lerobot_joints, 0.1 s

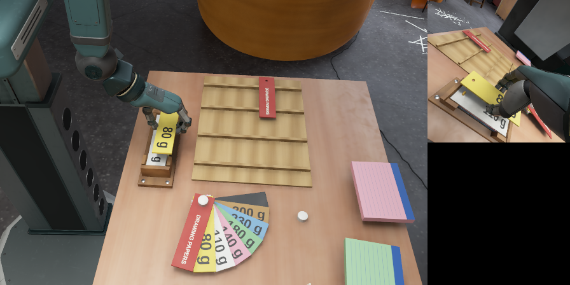R joints -93 58 127 -42 7, 19 426 908, -8 0 -100, 5 100 0, 39, tips 15 19 124, 21 73 125, 4 73 125. Torso joints 840. Base. Camera 642 536 1583, -65 0 -76, -1 100 1
{"j1.pos": -92.9, "j2.pos": 57.9, "j3.pos": 127.4, "j4.pos": -42.4, "j5.pos": 7.2, "grip.pos": 40, "thumb_x.pos": 14.9, "thumb_y.pos": 19.5, "thumb_z.pos": 124.4, "index_x.pos": 21.1, "index_y.pos": 73.1, "index_z.pos": 125.1, "middle_x.pos": 4.2, "middle_y.pos": 73.5, "middle_z.pos": 124.8, "t1.pos": 839.6, "forward.pos": 0.0, "left.pos": 0.0, "turn_left.pos": 0.0}

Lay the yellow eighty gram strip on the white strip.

{"j1.pos": -93.0, "j2.pos": 58.7, "j3.pos": 128.3, "j4.pos": -44.1, "j5.pos": 7.2, "grip.pos": 25, "thumb_x.pos": 16.3, "thumb_y.pos": 36.8, "thumb_z.pos": 120.3, "index_x.pos": 20.3, "index_y.pos": 61.6, "index_z.pos": 122.5, "middle_x.pos": 4.4, "middle_y.pos": 67.1, "middle_z.pos": 123.2, "t1.pos": 839.6, "forward.pos": 0.0, "left.pos": 0.0, "turn_left.pos": 0.0}
